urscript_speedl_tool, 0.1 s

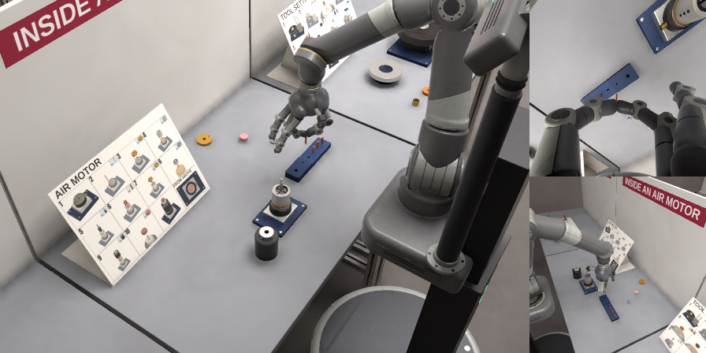R 131 1164 1325, -1 100 1, -96 -1 -27, 0, tips 0 -13 158, 30 95 176, 0 7 160, -30 94 176. Base. Camera 1311, 1 71 70, 100 -1 0

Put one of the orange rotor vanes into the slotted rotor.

speedl(in_tool([0.090, 0.097, -0.100, 0.04, 0.00, -1.39]), a=5)
rq_move(255)
set_thumb([0.000, 0.000, 0.000])
set_index([0.000, 0.000, 0.000])
set_middle([0.000, 0.000, 0.000])
set_ring([0.000, 0.000, 0.000])
set_base([0.000, 0.000, 0.00])
